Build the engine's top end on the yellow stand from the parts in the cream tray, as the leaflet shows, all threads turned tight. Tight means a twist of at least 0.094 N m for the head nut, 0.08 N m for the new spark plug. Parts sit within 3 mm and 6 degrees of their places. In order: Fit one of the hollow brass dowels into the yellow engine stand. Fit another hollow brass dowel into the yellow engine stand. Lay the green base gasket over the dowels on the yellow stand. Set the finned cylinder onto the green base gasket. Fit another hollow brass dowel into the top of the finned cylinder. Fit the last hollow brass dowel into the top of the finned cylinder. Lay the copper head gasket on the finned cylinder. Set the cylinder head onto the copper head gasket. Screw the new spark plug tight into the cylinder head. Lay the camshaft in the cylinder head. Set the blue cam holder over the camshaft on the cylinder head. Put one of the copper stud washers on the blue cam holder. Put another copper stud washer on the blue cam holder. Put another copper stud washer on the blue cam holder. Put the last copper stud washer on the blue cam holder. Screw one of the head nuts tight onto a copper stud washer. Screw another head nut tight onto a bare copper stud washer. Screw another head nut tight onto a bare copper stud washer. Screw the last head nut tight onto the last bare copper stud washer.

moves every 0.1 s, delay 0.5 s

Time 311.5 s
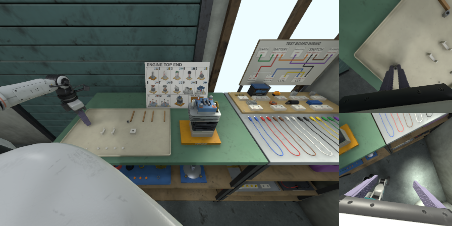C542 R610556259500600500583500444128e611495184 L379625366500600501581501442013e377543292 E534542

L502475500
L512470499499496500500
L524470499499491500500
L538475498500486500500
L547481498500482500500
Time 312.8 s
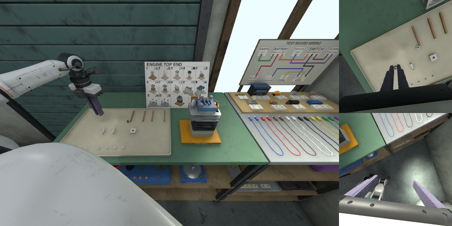C542 R610556259500600500583500444128e611495184 L409604365499600501597501476012e378542295 E534542

L550484498500480500500
L551484498500480500500
L551484498500481499500e529487526
L551484498500481499500
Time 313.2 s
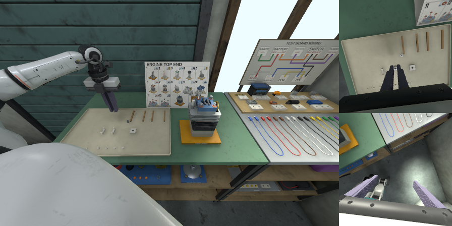C542 R610556259500600500583500444128e611495184 L431597364499600501600501505012e383539304 E534542

L550484498501480499500
L550485497500480500500
L550484498500481500500
L551483498500481499500
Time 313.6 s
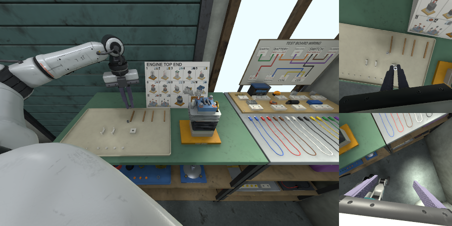C542 R610556259500600500583500444128e611495184 L454590363499600500594501534012e394536317 E534542

L551484498500481499500
L550484498501481499500e544484512
L550484498501480499500e544482508
L550484498500480500500e546485505
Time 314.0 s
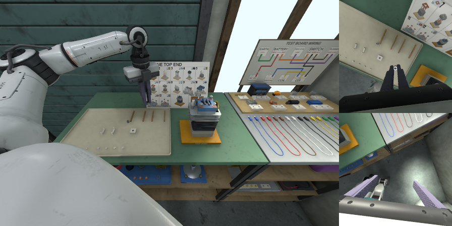C542 R610556259500600500583500444128e611495184 L476583362499600500580501560012e409530327 E534542

L551484498500481500500
L551484498501481499500
L548485498501481499500
L544488498501482499500
